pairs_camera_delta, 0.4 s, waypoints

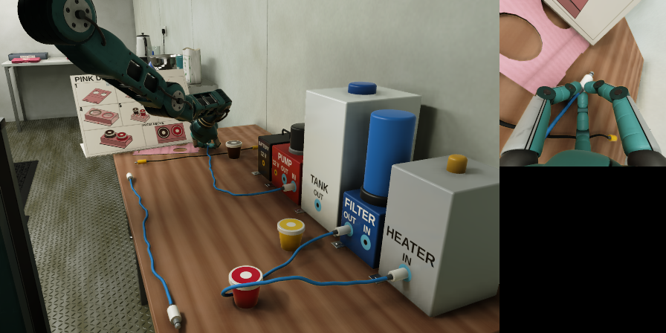R -153 -85 1471, 3 39 92, 87 -46 17, 8, tips 0 -12 153, 10 6 152, -11 6 152. Base. Camera 450, 0 -94 -35

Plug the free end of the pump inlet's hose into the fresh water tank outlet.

position x=+0 y=-23 z=-9 rotation rx=-0.2 ry=+0.0 rz=+0.0 grip=-8 thumb thumb_x=+0 thumb_y=+4 thumb_z=-2 index index_x=-4 index_y=-3 index_z=-1 middle middle_x=+5 middle_y=-3 middle_z=-2 | base forward=+0 left=+0 turn_left=+0.0
